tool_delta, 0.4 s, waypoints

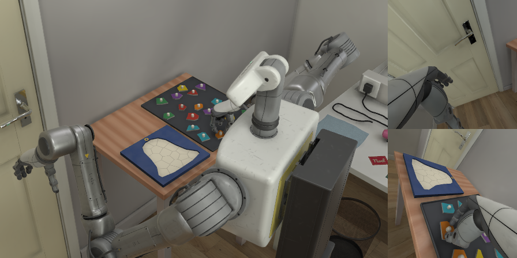R 146 1315 1609, 0 100 0, -99 0 14, 9, tips 16 33 135, 16 68 135, 7 47 80, -11 43 72. L -416 1117 1118, 0 100 0, 86 0 -51, 104, tips 9 10 133, 25 -112 135, 6 -113 135, -11 -113 131. Base. Camera 1341, 2 63 78, 100 -3 0

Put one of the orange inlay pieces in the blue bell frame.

R500500501500500500492t501506500i500496500m500500500r500500500 L500500500500500500500 B500500500
